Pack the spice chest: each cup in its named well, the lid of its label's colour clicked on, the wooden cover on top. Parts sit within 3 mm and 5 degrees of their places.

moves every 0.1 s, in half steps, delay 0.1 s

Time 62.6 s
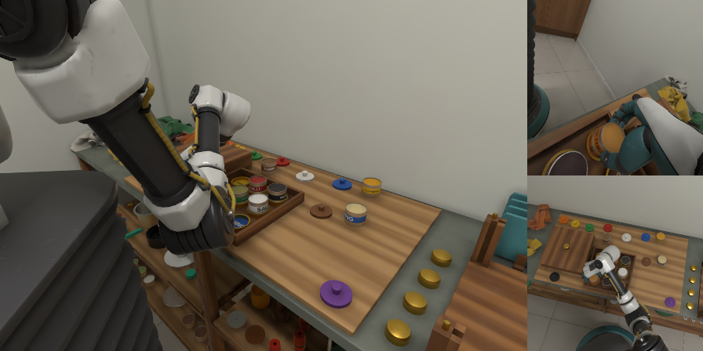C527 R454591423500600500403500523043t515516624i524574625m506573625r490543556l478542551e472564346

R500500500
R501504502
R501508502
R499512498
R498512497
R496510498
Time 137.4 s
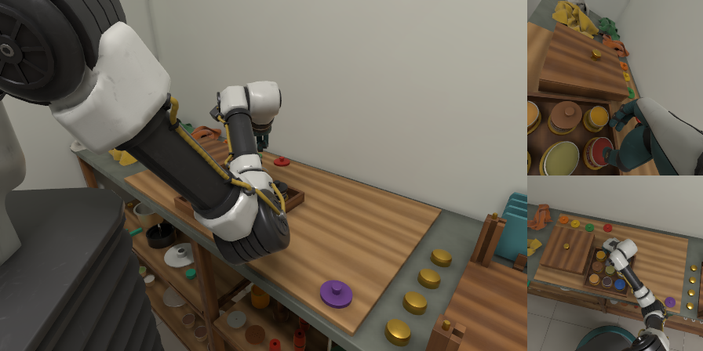C527 R489586439500600500477500597034t515522625i523571625m507571625r490540566l479539560e493568343

R497500499
hold
R499494498
hold
hold
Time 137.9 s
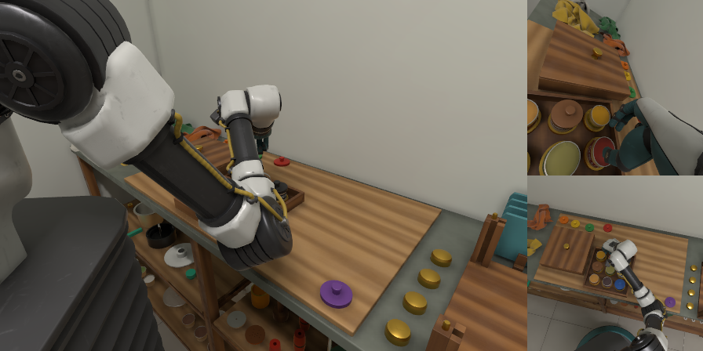C527 R489585439500600500477500597034t515522625i523571625m507571625r490540566l479539560e493570344

B501502498
B505507494
B511514488
B517521481
B523528475
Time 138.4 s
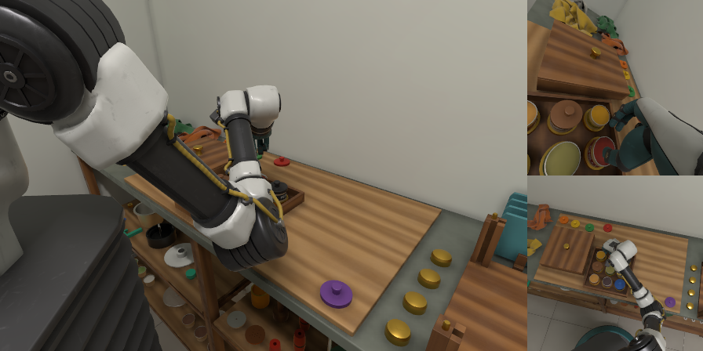C527 R488585440500600500481500598034t515522625i523571625m507571625r490540566l479539560e488570345

B529534470
B533539466
B537544461
B539547457
B542549455
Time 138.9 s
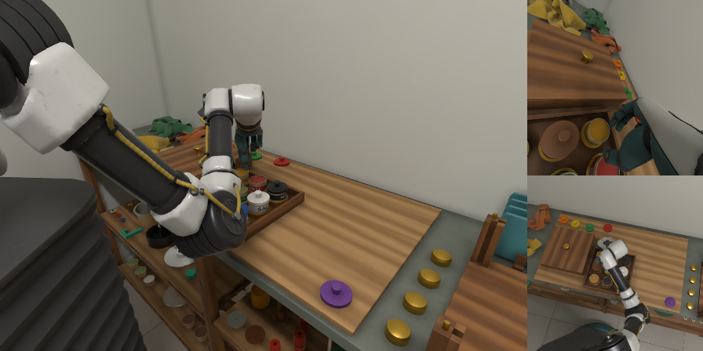C527 R483585447500600500494500600034t515522625i523571625m507571625r490540566l479539560e470570353

B544551454
B544552453
B544552453
B543551454
B541548456
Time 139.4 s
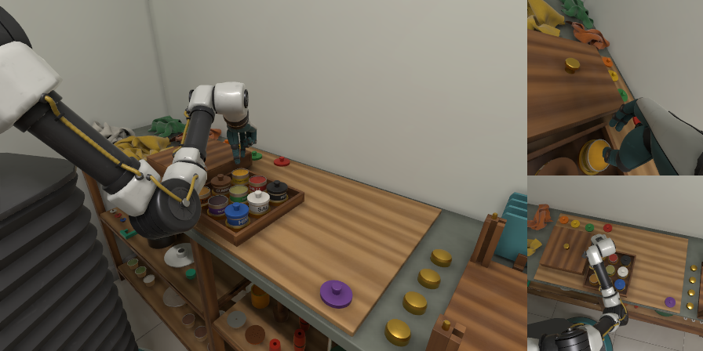C527 R478585457500600500512500599034t515522625i523571625m507571625r490540566l479539560e449570366

B538545459
B535541463
B530536468
B525530473
B519524479
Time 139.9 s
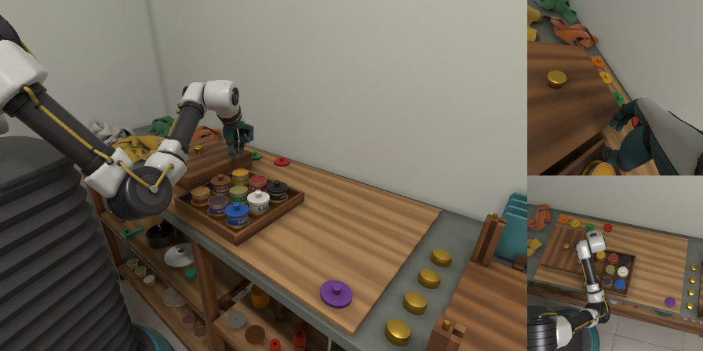C527 R475586465500600500525500597034t515522625i523571625m507571625r490540566l479539560e435569378

B514518484
B508510490
hold
hold
hold
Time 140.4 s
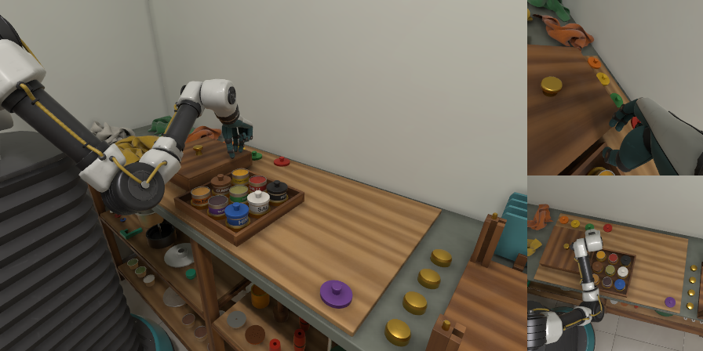C527 R476586466500600500528500596034t515522625i523571625m507571625r490540566l479539560e432569380

hold
hold
hold
hold
hold
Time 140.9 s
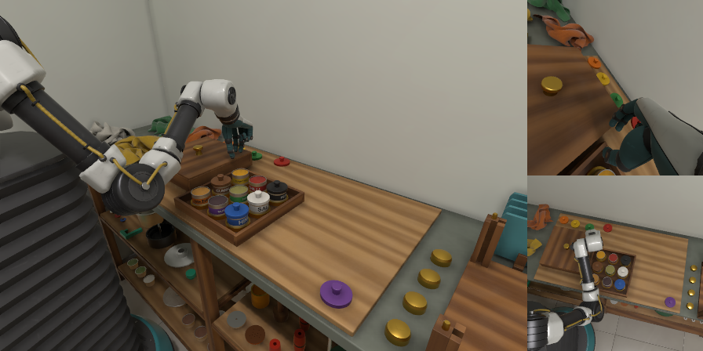C527 R475586467500600500528500596034t515522625i523571625m507571625r490540566l479539560e431570381

R498496517
R495496540
R492498562
R490498579
R491496593
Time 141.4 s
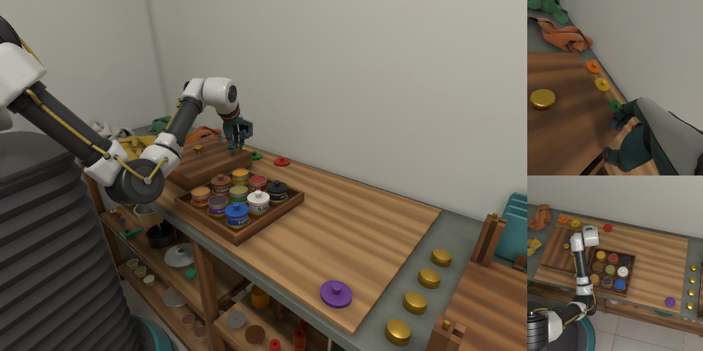C527 R474586481500600500528500596034t515522625i523571625m507571625r490540566l479539560e426570398

R492496602
R492496606
R491498604502502499500
R491504604
R492514602
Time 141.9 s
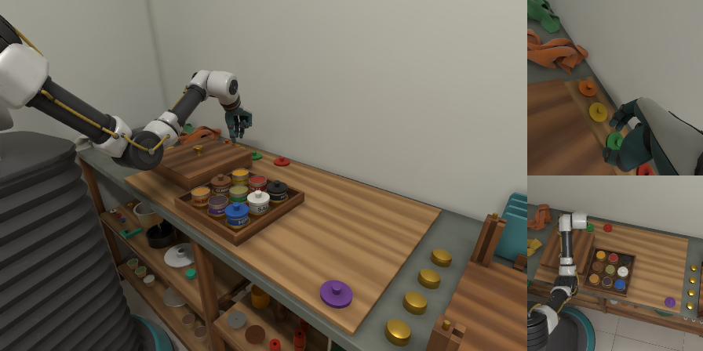C527 R473586506499600500529500596034t515522625i523571625m507571625r490540566l479539560e419560425

R493526585
R494534561
R496534533
R497526511
R500514500
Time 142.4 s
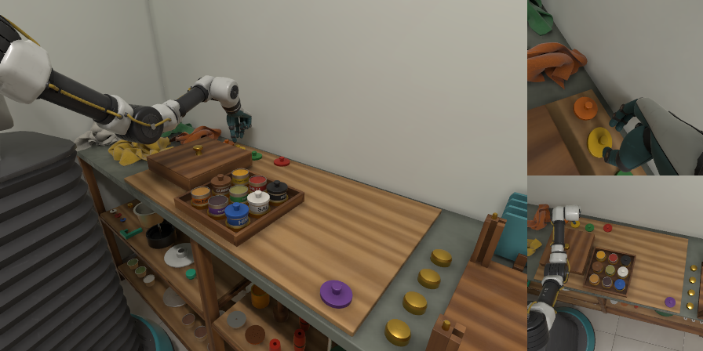C527 R472595521500600500529500596034t515522625i523571625m507571625r490540566l479539560e418552435

R499504498
hold
hold
R497512499t500505500i500496500m500495500
R499526498
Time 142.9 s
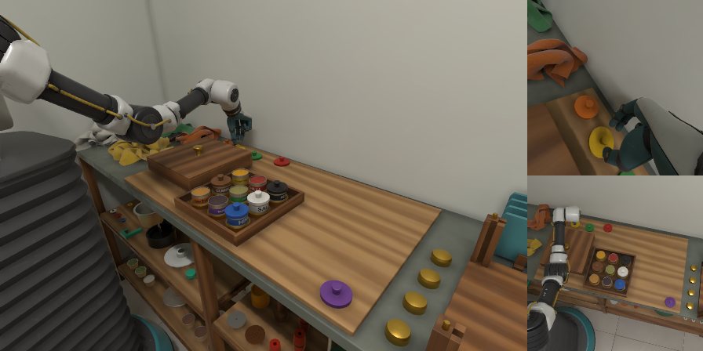C527 R472597521500600501529500596032t515523625i523570625m507570625r490540566l479539560e418552435

R498528497t500505500i500496500m500495500
R499520498t500505500i500496500m500495500
R497510499t500505500i500496500m500495500
R497502499t500504500i500496500m500495500
Rt500505500i500496500m500495500
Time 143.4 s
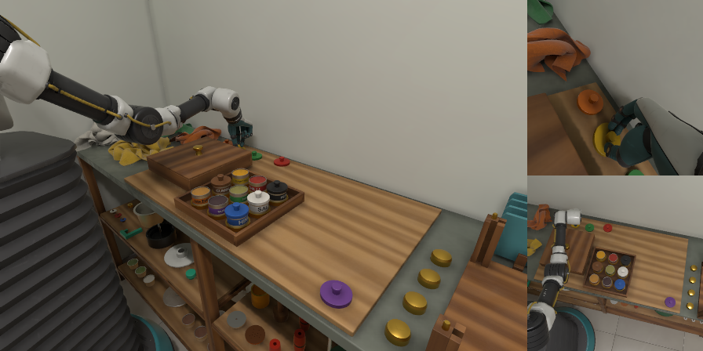C527 R472602521500600501529500596017t515531625i523564625m507562625r490540566l479539560e418552435

Rt500505500i500496500m500495500
Rt500505500i500496500m500495500
Rt500502499i500499500m500499499
Rt501508497i500498499m499497498r500500499l500500499
R496500498t501513495i499495498m499495497r500500497l500500497
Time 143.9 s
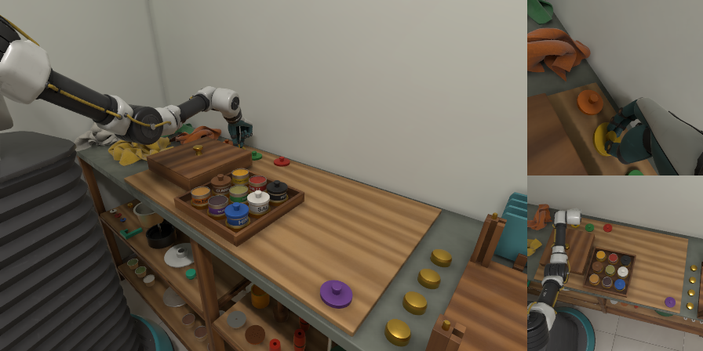C527 R472602521500600500529500596012t515534624i524561625m506559625r490540565l479539559e418552435

Rt502515495i499494498m499493497
Ri499493498r500500497l501500497
R497494499t501513496r500500497l501501497
R497478499
R497458495r500500497l500500498
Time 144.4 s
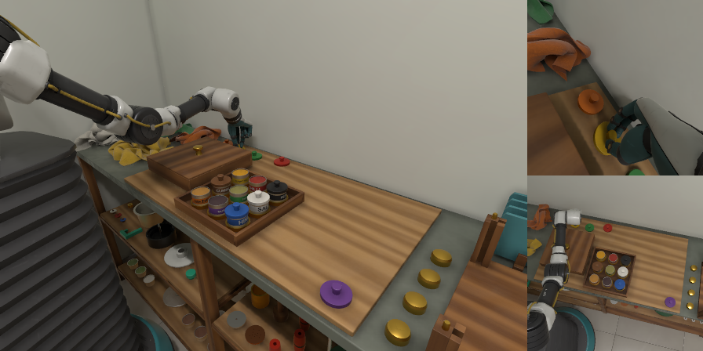C527 R472601521500600500529500596010t515535624i524561625m506558625r491540561l479540555e417552435

R499436482r500500497l500500498
R502426464
R505428437
R508440414r499501498l500501499
R510458397
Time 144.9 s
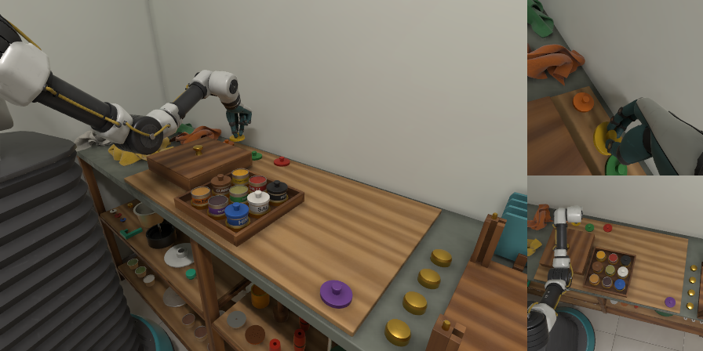C527 R474585508500600501529499596009t515535624i524561625m506558625r491540558l479540553e419559426

R510472393498500501500
R510486390i498492497r500502499l500501499
R510492390
R511496387
R512498389
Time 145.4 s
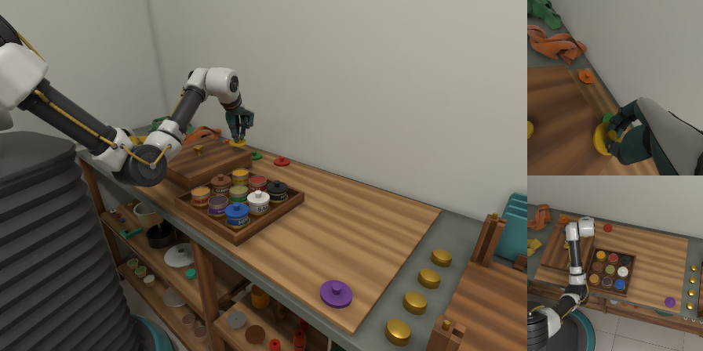C527 R477581480501600500529499596009t515535624i523561625m506558625r490542556l478541551e428569399

R511500387
R509500391
R508500405
R506502423
R504504447
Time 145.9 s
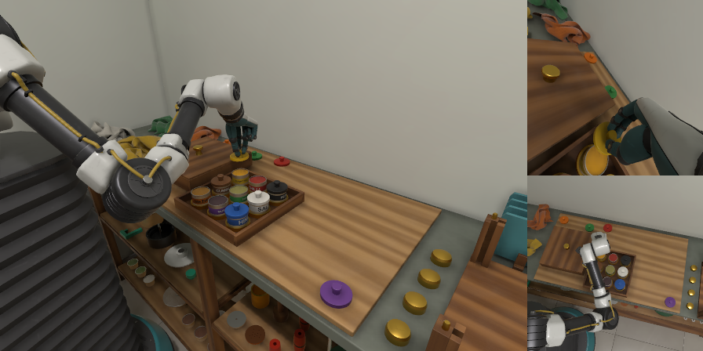C527 R480582453500600500529500596009t515535624i523561625m506558625r490542556l478541551e444557359

R502506467t500512496m500495498r500501499
R499502487
R498500497
hold
hold
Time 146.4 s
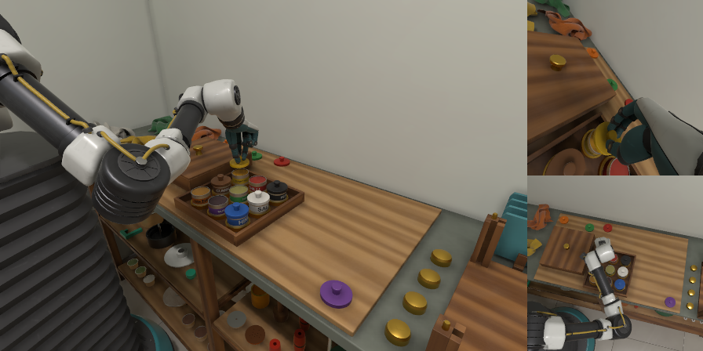C527 R480583448500600500529500596009t514535624i523561625m506558625r490543556l478541551e447550351

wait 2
R498514504
R498528504
R498530504
R498522501
R498518501
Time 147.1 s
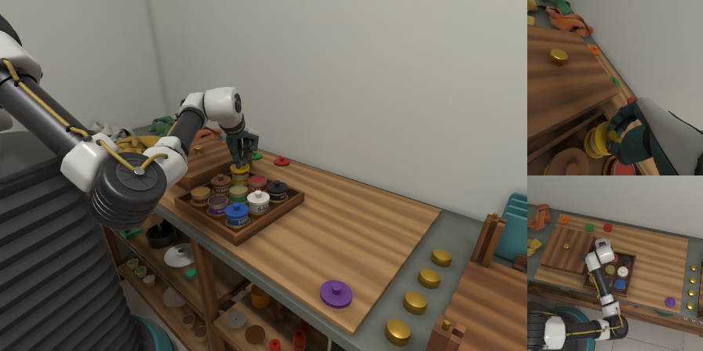C527 R480589449500600500529500596009t514535624i523561625m506558625r490543556l478541551e443555353

R498516501
R498516501
R498518501
R498526501
R500530500t502514496i499495499
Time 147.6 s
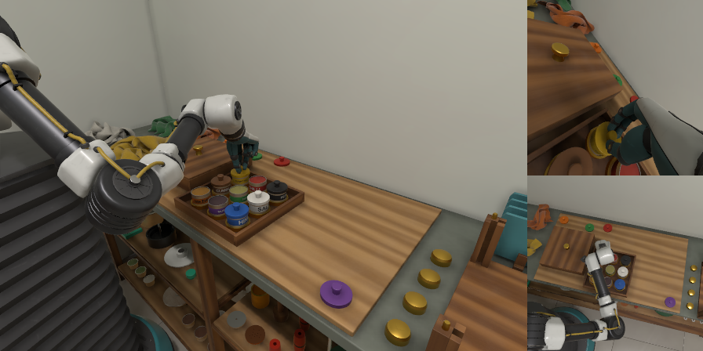C527 R480591449501600501529499596010t514535624i523561625m506558625r490543556l478541551e441558354

R500532500
R500530500
R500518500
R499504498
R499494498
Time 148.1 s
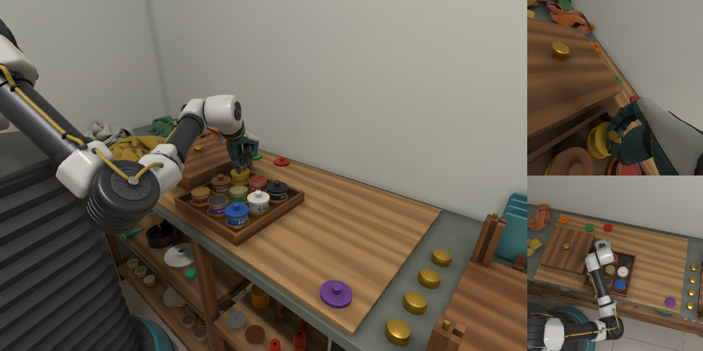C527 R480591449500600500529500596009t514535624i523561625m506558625r490543556l478541551e442557354

R498486501
R497484502
Ri499493498
hold
hold
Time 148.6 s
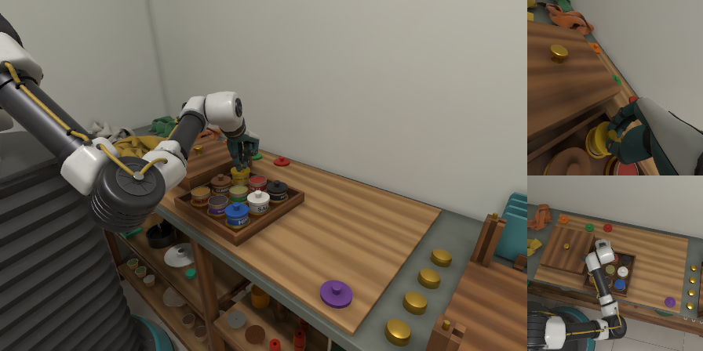C527 R480590449500600500529500596009t515536624i523562625m506558625r490543556l478541551e443556353

hold
hold
hold
R498496501
hold
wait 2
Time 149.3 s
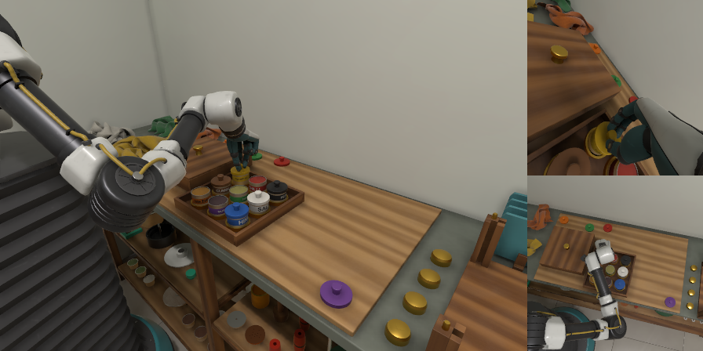C527 R480589449500600500529500596009t515536624i523562625m506558625r490543556l478541551e443556353

R498502501t500506498i499496499m500497499
R498508501t500501500i500499500m500499500
R498508501t500498500i500502500m500502500
Rt500496500i500504500m500504500
R498498501t500490500i500511500m500512500r500499502l500499501
R498494501t501488500i500509500m500513500r500498506l501497503
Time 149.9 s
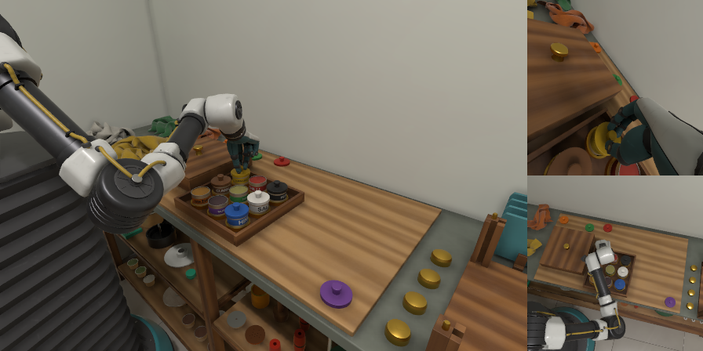C527 R480591449500600500529500596016t514532624i523565626m506561625r490543556l478541551e442557354

R500480504t501492500i500505500m500508500r500499504l500498505
R507468512r500497504
R526472533500502500500i500499500r500499505l500500502
R545482555500504500500l501500502
R557490575500504500500m501500500
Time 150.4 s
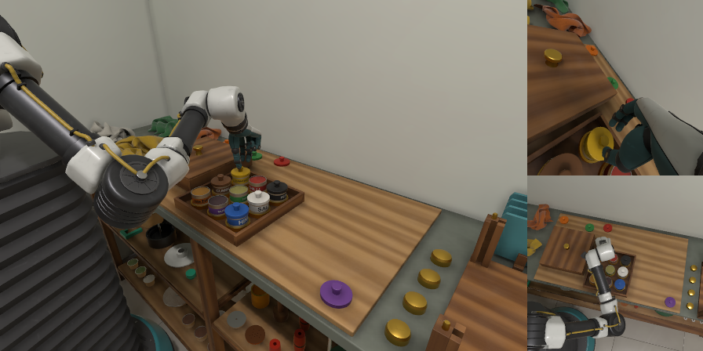C527 R484586454500600500530500595034t515522624i524571626m506571625r490540563l478539556e442560365

R564494583r500500502l500500502
R565496585499504498500l500500502
R564498583
R562504580501504497500
R562510575501504497500l500500501
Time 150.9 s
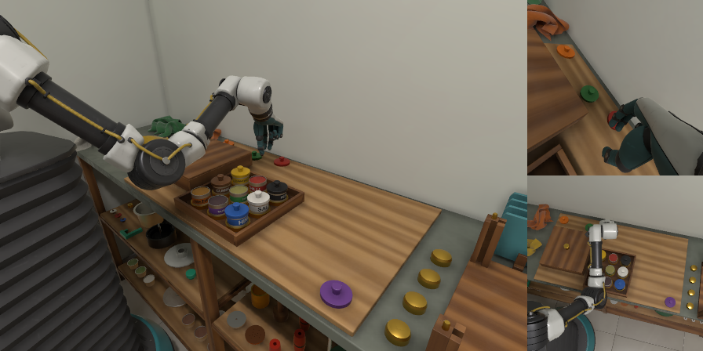C527 R502586475499600500533501594034t515522624i524571626m507571625r490540566l479539559e441558401

R552522562501504497500
R539532547
R523534528
R510528510501502497500
R502516499
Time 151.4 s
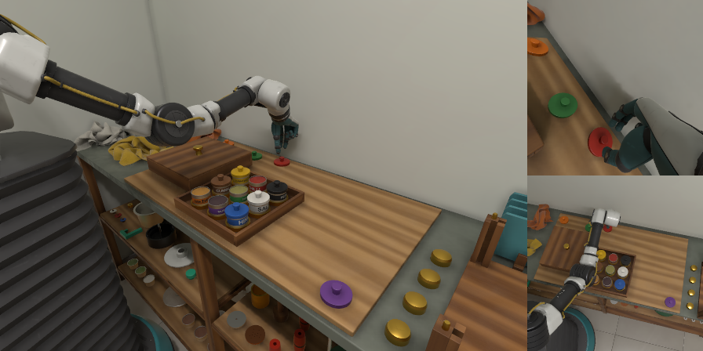C527 R513594489499600500535501594034t515522624i524571626m507571625r490540566l478539560e442546418

hold
R497498499
hold
Rt500503500i500496500m500496500
R496508498t500505500i500494500m500495500
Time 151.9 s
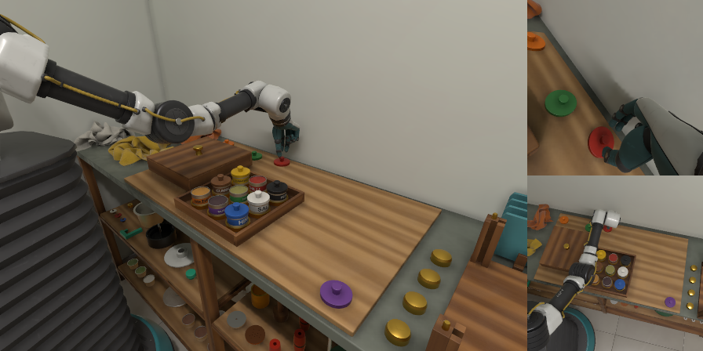C527 R513596489500600500535500594033t515523624i524570626m507570625r490540566l478539560e442546418

R496522498i500494500m500495500
R496526498t500504500i500494500m500495500
R497518499t500504500i500494500m500495500
R496512498i500494500m500495500
R496504498t499504500i500494500m500495500
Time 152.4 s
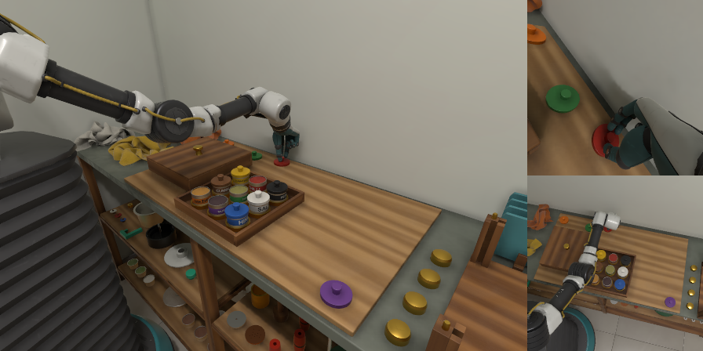C527 R513601489500600500535500594018t516529624i524561626m507563625r490540566l478539560e442546419

R496500498t499504500i500494500m500495500
Rt500499500i500493500m500495500
Ri500497499m500494500
Rt501505499i499497499m500499499
Rt501513497i499497498m499498498r500501498l500500499
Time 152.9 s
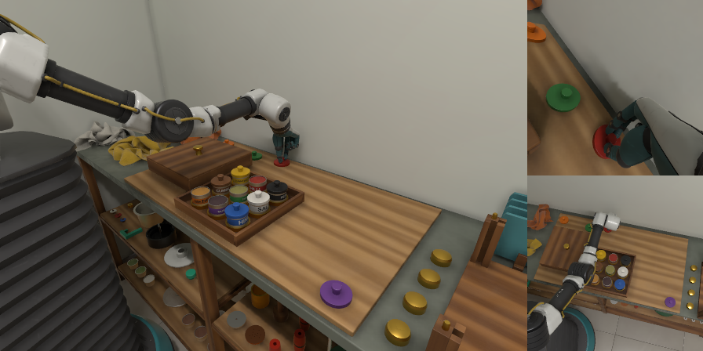C527 R513602489500600500535500594013t515528625i524555626m507556626r490540566l478539560e442546419

Rt501519495i499494498m499497498r500500497l501500497
Rt502518495i499492497m499495497
Rm500494497r500500497l501501497
Ri498491497r500500497l501501497
R496484498
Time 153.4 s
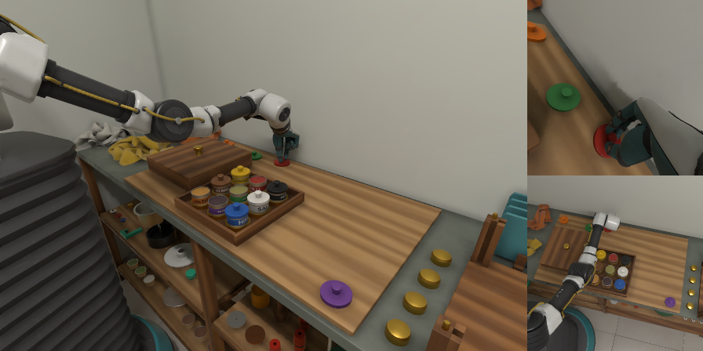C527 R513602489500600500535500594010t514532624i525555626m506557625r491540562l479539556e442546419

R495466496r500500497l500500498
R494446485500496500500
R487434470500492500500r499500497l500500498
R480434449500484500500
R472442431500478500500
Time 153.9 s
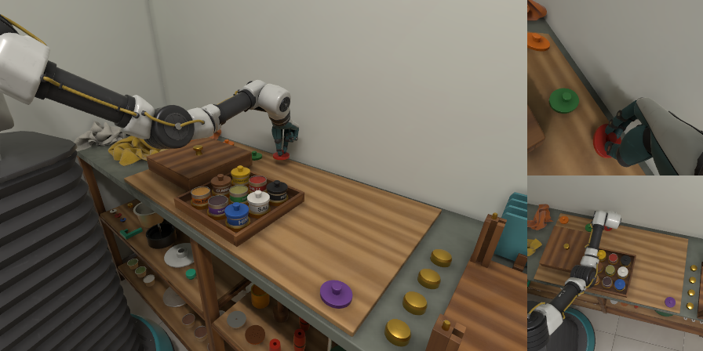C527 R511591485500600500532500595010t514532624i525555626m506557625r490540558l479540553e443551410

R465458416500472500500r500501499l500501499
R463470408501470502500
R461482405501468502500
R461490405499468503500r500501499l500501499
R462494406498468501500
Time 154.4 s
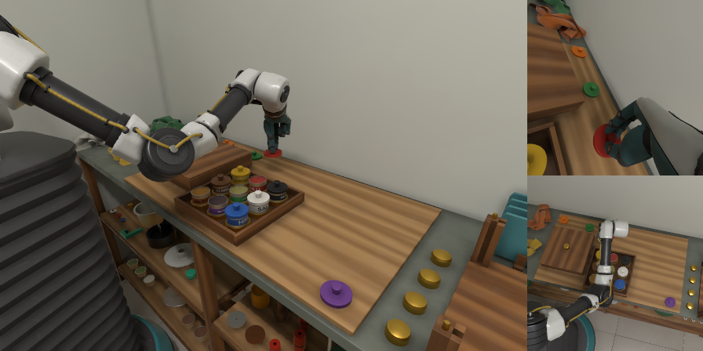C527 R503583462501600501506499600010t514532624i525555626m506557625r490541557l478541552e450553379

R462496406500470500500
R465496416501472502500r500502499
R471496429499476503500
R479496448499482503500
R484496465501490502500
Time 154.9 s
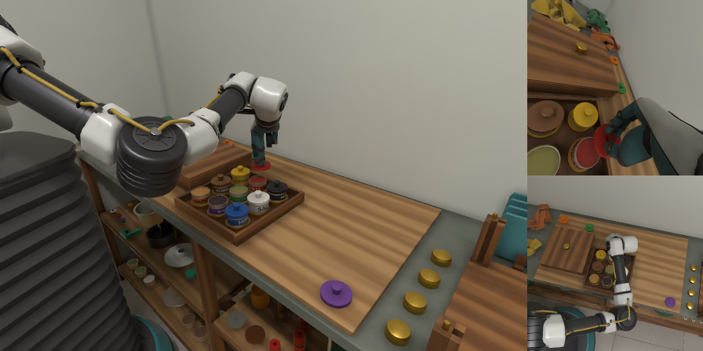C527 R494583441501600500481500598010t514532624i525555626m506557625r490543556l478542551e456534350

R492496482501494502500
hold
hold
hold
R498514501
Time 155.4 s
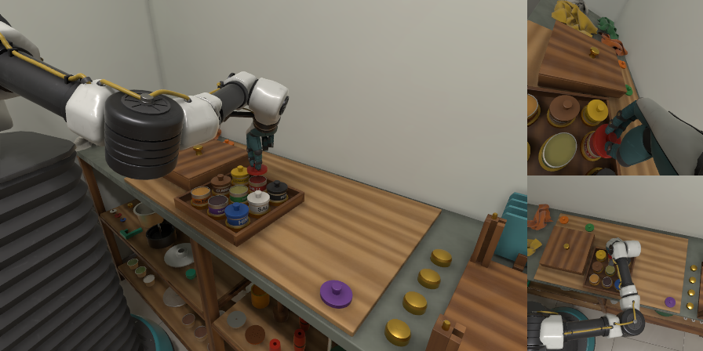C527 R493583437500600500477500597010t514532624i525555626m506557625r490543556l478542551e458529347

R498528501
R497530499
R497522499
R496518500
R498514501
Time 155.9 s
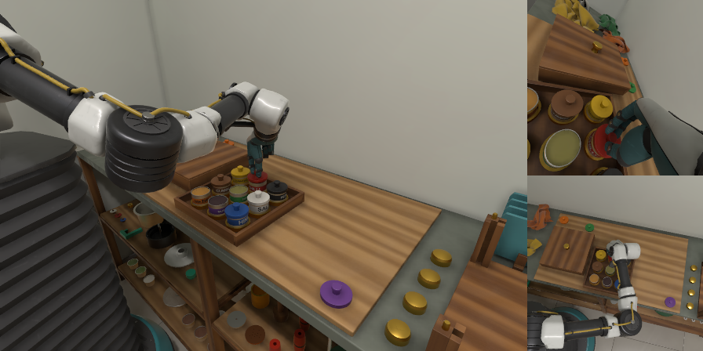C527 R492590437499600500477500597010t514532624i525555626m506557625r490543556l478542551e455536349

R498516501t503516495i497491496m499495498
R497520499
R499526498
R500530500t502516495i498492497m500494497
R500530500
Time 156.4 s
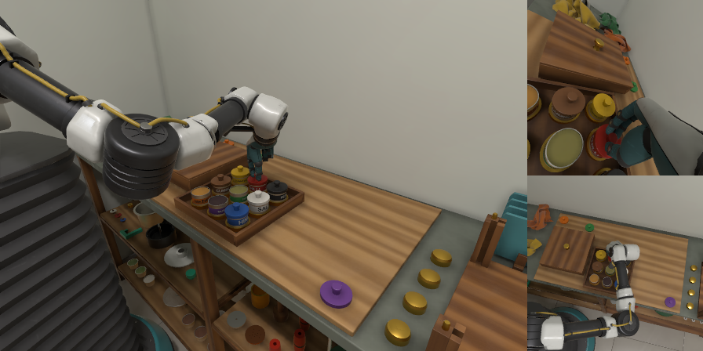C527 R492591437500600501477499597010t514531624i524555625m506557625r490543556l478542551e454539350

hold
R499518498
R499504498
R499494498
R497484499
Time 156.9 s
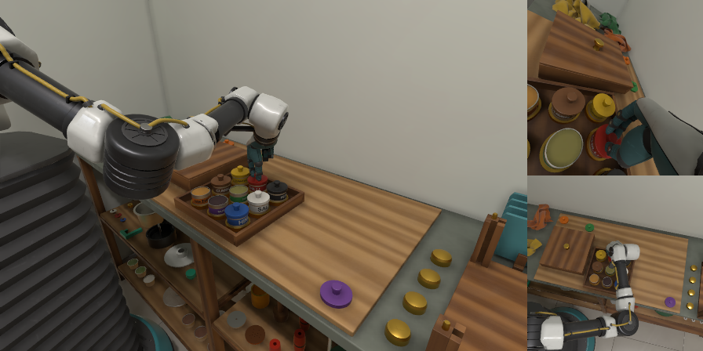C527 R493591437499600500477500597010t514531624i524555626m506556625r490543556l478542551e455537350

R496484500
hold
hold
hold
hold
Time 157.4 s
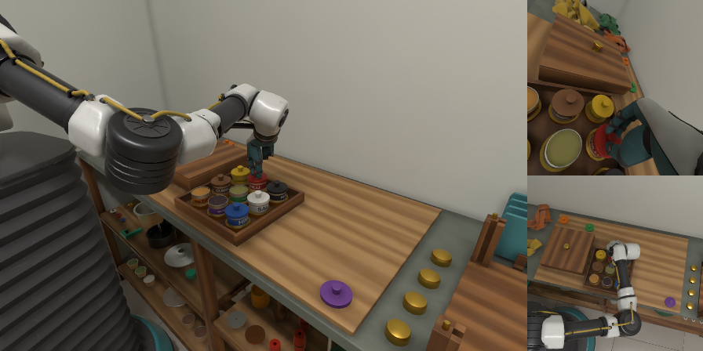C527 R492590437500600500477500597010t514532624i524555626m506557625r490543556l478542551e455535349

R500502500t501509498i498495499m500496499
R498506501t500502500i500499500m500499500
R498506501t500498500i500502500m500502500
Rt500497499i500504499m500504499
Rt500493499i500513500m500509499r500499501l500499501
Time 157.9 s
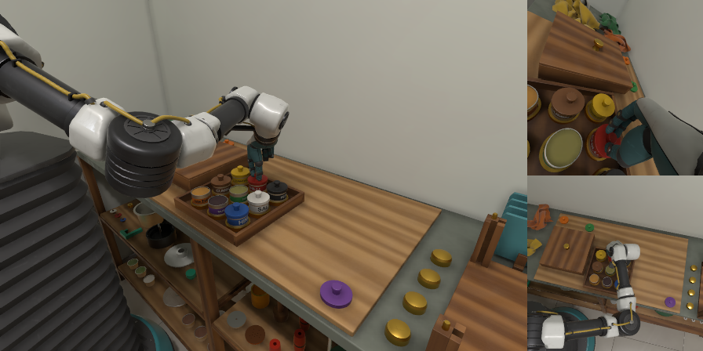C527 R493591437500600500477500597014t514529624i524557626m506559625r490543556l478542551e455537349

R497492499t501490500i500515499m500513500r500499502
R498480504t501495501m500510501r500498506l501498505
R497470511i499504500m500505501r500499504l501499504
R495472535500502500500l501498504
R492482562500504500500r500498503l500500504
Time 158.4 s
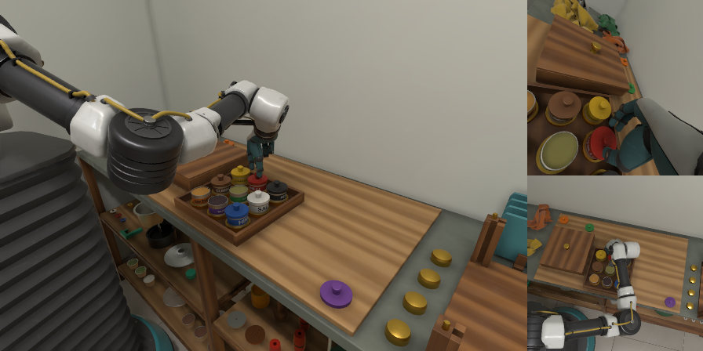C527 R492586442500600500478500598034t515522625i524571626m506571626r490541561l479539556e455538352

R492490586500506500500r500498503l500500504
R493494596499506498500r500499503
R493496599499506498500
R492496597499506498500r500500502
R491496596500506500500r500500502
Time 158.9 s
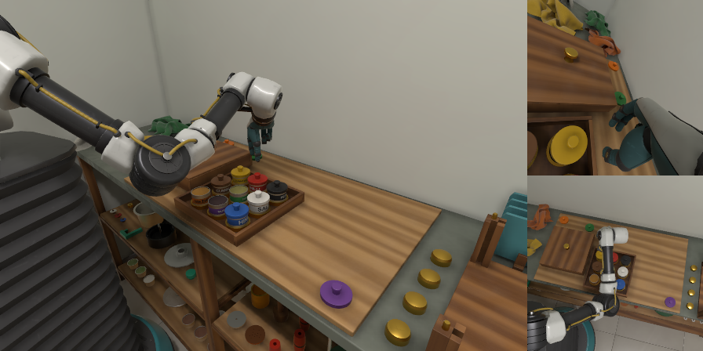C527 R491586465500600500483500599034t515523625i524571626m506571626r491539565l479539559e447557384

R490496594r500501501
R491498596501504497500
R492502595501506497500
R491510593501506497500
R491516588501506497500
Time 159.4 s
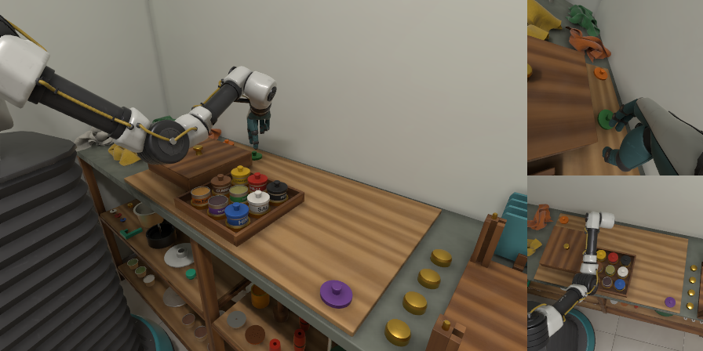C527 R489588493499600500488500599034t515523625i524571626m506571626r491540566l479539560e439553414

R492524574
R495530556502504499500
R498530529
R499522510
R498510501
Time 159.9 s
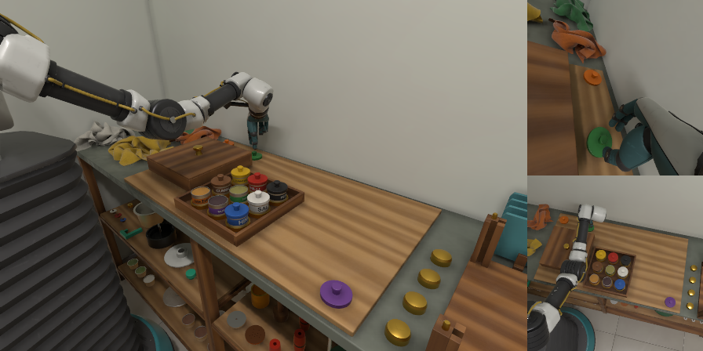C527 R489595504500600500490500600034t515523625i524571626m506571626r491540566l479539560e435547426

hold
R497496499
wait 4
R496496498
hold
R496496498
